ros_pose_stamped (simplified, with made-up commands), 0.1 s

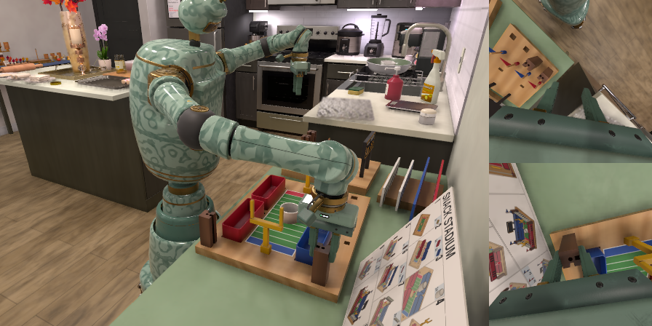R 545 -549 98, 0 0 -100, -96 27 0, 31. L 426 267 266, -1 0 -100, -27 96 0, 45. Base. Camera 503 -1142 566, -19 89 -41, 98 21 0
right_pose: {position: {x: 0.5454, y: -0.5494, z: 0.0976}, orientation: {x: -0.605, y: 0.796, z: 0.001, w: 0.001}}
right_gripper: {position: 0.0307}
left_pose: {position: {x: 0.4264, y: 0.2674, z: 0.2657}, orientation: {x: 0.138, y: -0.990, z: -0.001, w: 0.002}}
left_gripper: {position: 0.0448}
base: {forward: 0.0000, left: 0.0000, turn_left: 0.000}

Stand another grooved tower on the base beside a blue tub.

right_pose: {position: {x: 0.5456, y: -0.5495, z: 0.0873}, orientation: {x: -0.606, y: 0.796, z: 0.002, w: 0.001}}
right_gripper: {position: 0.0205}
left_pose: {position: {x: 0.4280, y: 0.2660, z: 0.2656}, orientation: {x: 0.138, y: -0.990, z: -0.002, w: 0.002}}
base: {forward: -0.0001, left: 0.0001, turn_left: 0.000}
